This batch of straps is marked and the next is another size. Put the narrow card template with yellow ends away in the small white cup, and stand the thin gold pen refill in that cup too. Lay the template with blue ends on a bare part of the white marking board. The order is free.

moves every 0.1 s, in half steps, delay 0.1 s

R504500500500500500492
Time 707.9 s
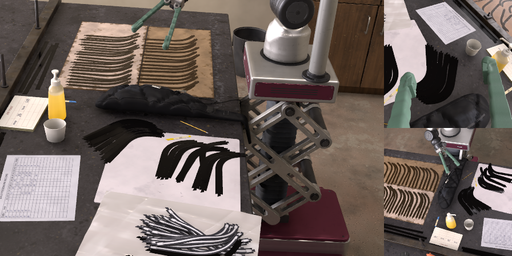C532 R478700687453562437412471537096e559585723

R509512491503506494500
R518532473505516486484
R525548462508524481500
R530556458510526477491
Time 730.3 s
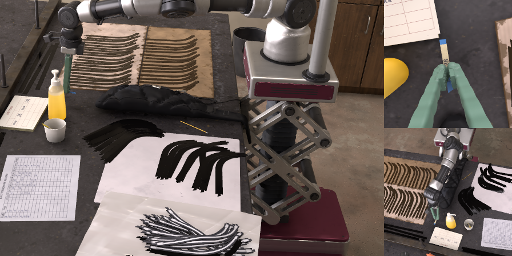C532 R409758708488599500503500600000e502665690

R537474487
R557464473
R568460456
R573464442502498500500e537478445
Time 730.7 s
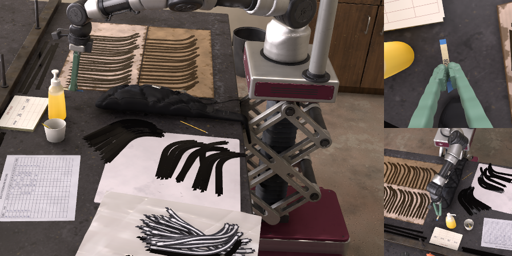C532 R420752701487599499503501600000e510653678

R572468432502496500500e537488445
R569476422500492500500e538494449
R565482419502488500500e532498459
R564488413500486498500e533502461
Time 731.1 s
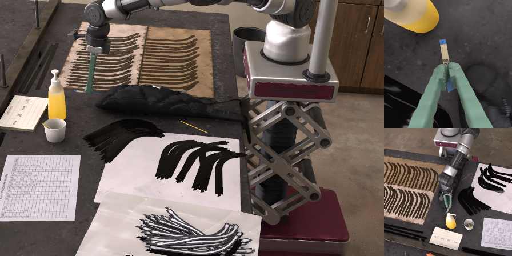C532 R435747685487599499497500600000e524644664

R560488411500486498500
R560494411500484500500
R558498409500484500500
R554500408500486500500
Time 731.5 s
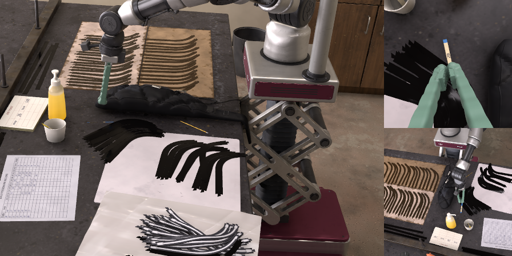C532 R447746665487599498485500599000e537639654

R552504408500486500500
R531502444500490500500
R511498483
hold
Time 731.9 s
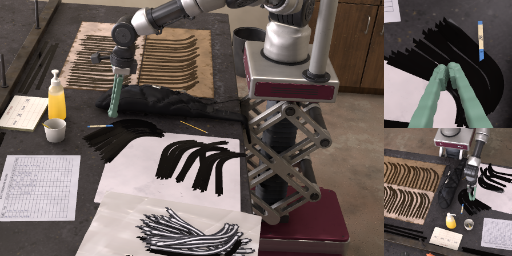C532 R454747653487599498478499598000e543639649

hold
R502498500
R499502506500500500511
R486510523500504500500
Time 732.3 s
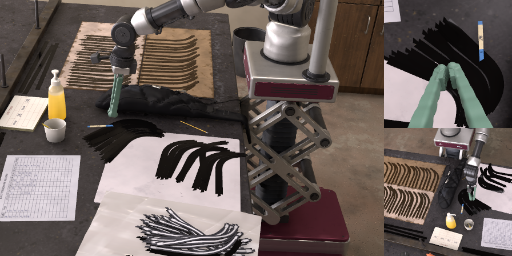C532 R454747653487599497478500598007e543639650

R473518538500506500520
R462530549500508500500
R459536553500510500509
R464540545500508500500
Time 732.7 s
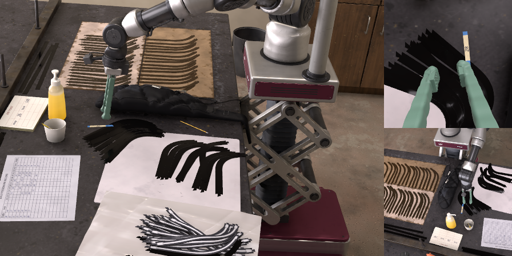C532 R445754663488599499484500599034e533645654

R473540536498506500500
R484540525500506500500
R493532511500506502500
R500516504
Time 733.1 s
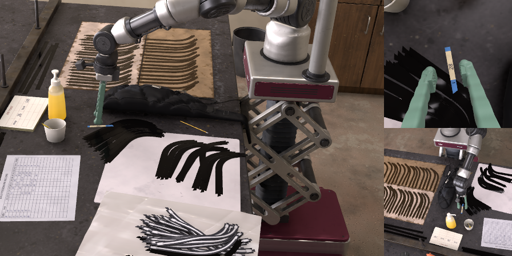C532 R441762668489599499489500599034e528651657

hold
R502498500
hold
R502498500500500500475
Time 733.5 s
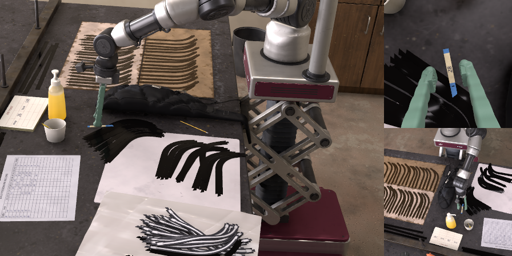C532 R440763669488599499490500599034e527652657

R500502500
R500506500500502498500
R500508500
R500508502500502498500
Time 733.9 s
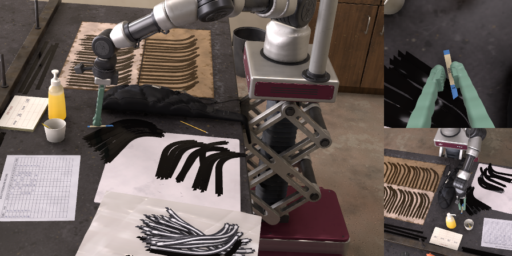C532 R440765669489599499490500600008e526654658

R500506502
R502506500
R502508500
R502508500
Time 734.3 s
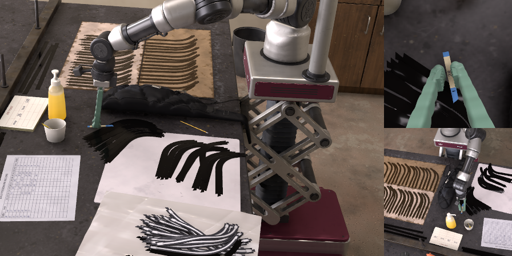C532 R440767669490599499491500600008e525656658

R502508502
R504498502
hold
hold
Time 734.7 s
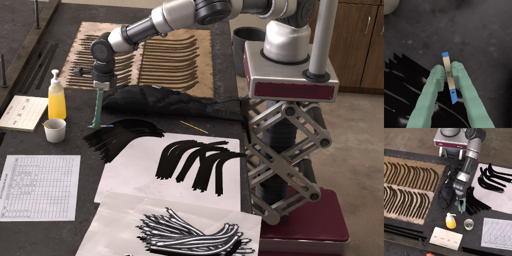C532 R439767669490599499491500600008e524656658

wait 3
R502504500
R502508500500500500492
hold
hold
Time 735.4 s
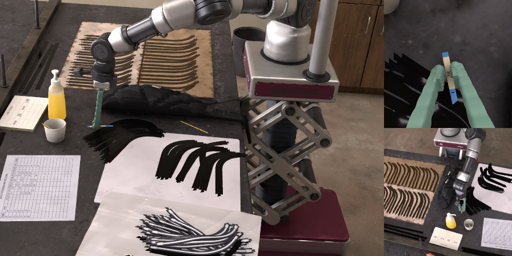C532 R440767668490599499491500600004e524656658

hold
hold
hold
R502504504
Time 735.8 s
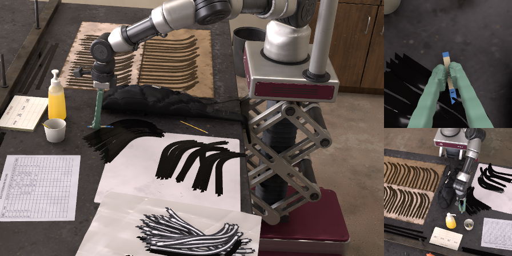C532 R439767668490599499491500600002e524656658

R502498504
R504492502
R504482502
R502468500
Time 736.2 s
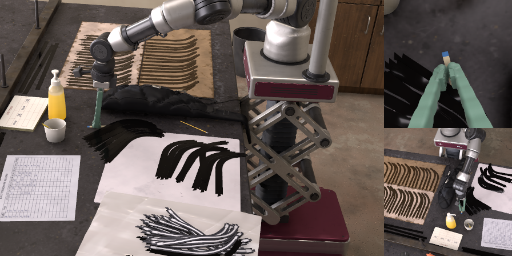C532 R440766669490600499491500600000e525655658

R502460500
R502470500
hold
hold
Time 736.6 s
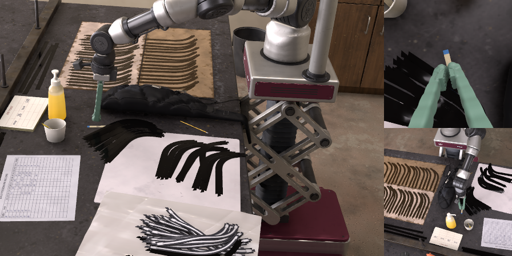C532 R440760669490599499491500600000e526651658

R504498500500500500510
R506502503500500500509
R504506502
R502508500500500502500
